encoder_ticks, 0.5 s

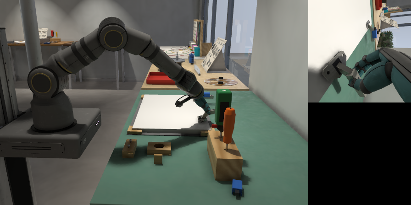R joints 1 50 22 84 -116 -18 31, 620 230 63, 59 1 -81, 4 100 4, 12, tips 13 26 104, 21 51 105, 7 52 105. Torso joints 573. Base. Camera 458 -833 435, -6 95 -30, 100 6 -1
2054,2611,2293,3001,732,1841,2399,12,13,26,104,21,51,105,7,52,105,573,0,0,2048

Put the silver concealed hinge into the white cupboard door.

1919,2667,2095,2830,597,1650,2720,1,17,52,93,18,36,99,5,39,100,573,0,0,2048
